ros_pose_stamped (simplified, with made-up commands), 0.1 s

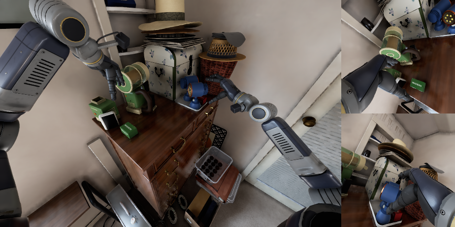R 617 -272 183, 71 47 -52, 56 6 82, 96, tips 15 -12 123, 21 104 125, 4 107 125, -13 107 122, -28 104 102. L 542 135 250, 1 0 -100, -100 -1 -1, 96, tips 15 12 123, 21 -106 124, 4 -106 125, -13 -107 122, -28 -104 102. Camera 120 -39 449, 78 -6 -62, -9 -100 -2
right_pose: {position: {x: 0.6166, y: -0.2716, z: 0.1830}, orientation: {x: 0.511, y: 0.707, z: 0.458, w: 0.173}}
right_gripper: {position: 0.0960}
right_thumb: {thumb_x: 0.0154, thumb_y: -0.0121, thumb_z: 0.1231}
right_index: {index_x: 0.0208, index_y: 0.1044, index_z: 0.1247}
right_middle: {middle_x: 0.0035, middle_y: 0.1065, middle_z: 0.1254}
right_ring: {ring_x: -0.0129, ring_y: 0.1066, ring_z: 0.1216}
right_little: {little_x: -0.0285, little_y: 0.1041, little_z: 0.1024}
left_pose: {position: {x: 0.5421, y: 0.1346, z: 0.2503}, orientation: {x: -0.709, y: 0.705, z: -0.005, w: 0.005}}
left_gripper: {position: 0.0960}
left_thumb: {thumb_x: 0.0151, thumb_y: 0.0120, thumb_z: 0.1231}
left_index: {index_x: 0.0211, index_y: -0.1057, index_z: 0.1242}
left_middle: {middle_x: 0.0040, middle_y: -0.1062, middle_z: 0.1253}
left_ring: {ring_x: -0.0125, ring_y: -0.1069, ring_z: 0.1215}
left_little: {little_x: -0.0281, little_y: -0.1044, little_z: 0.1022}

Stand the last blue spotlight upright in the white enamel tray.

right_pose: {position: {x: 0.5956, y: -0.2745, z: 0.1887}, orientation: {x: 0.512, y: 0.707, z: 0.457, w: 0.171}}
right_thumb: {thumb_x: 0.0155, thumb_y: -0.0121, thumb_z: 0.1233}
right_index: {index_x: 0.0209, index_y: 0.1060, index_z: 0.1244}
right_middle: {middle_x: 0.0036, middle_y: 0.1067, middle_z: 0.1254}
right_ring: {ring_x: -0.0128, ring_y: 0.1058, ring_z: 0.1216}
right_little: {little_x: -0.0285, little_y: 0.1046, little_z: 0.1020}
left_pose: {position: {x: 0.5425, y: 0.1348, z: 0.2504}, orientation: {x: -0.709, y: 0.705, z: -0.006, w: 0.005}}
